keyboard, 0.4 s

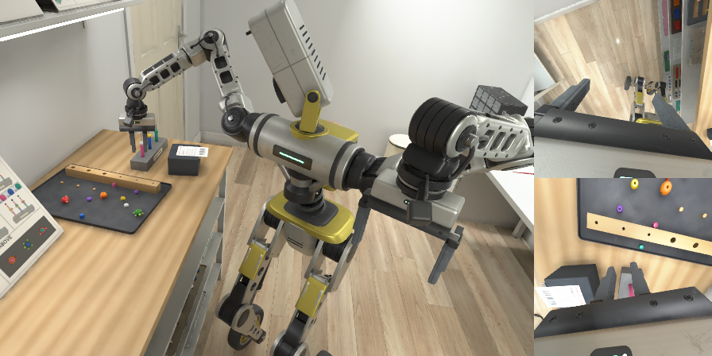R -379 613 1140, 0 100 1, -97 0 -24, 26. L 231 368 418, 0 100 0, -81 0 58, 110. Base. Camera 742, 5 52 85, 99 -10 0

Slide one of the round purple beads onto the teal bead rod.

R> d6 f49 s68 e3
